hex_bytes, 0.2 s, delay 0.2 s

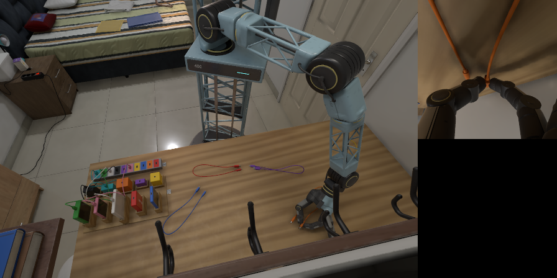R 396 983 223, -43 77 -48, 71 -4 -70, 3, tips 0 -14 175, 30 126 156, 0 12 177, -30 126 155. Camera 1016, -3 81 58, 100 4 0

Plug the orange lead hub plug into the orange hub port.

7335D97287FF9257FCFFF800800800800800800800800800800800800
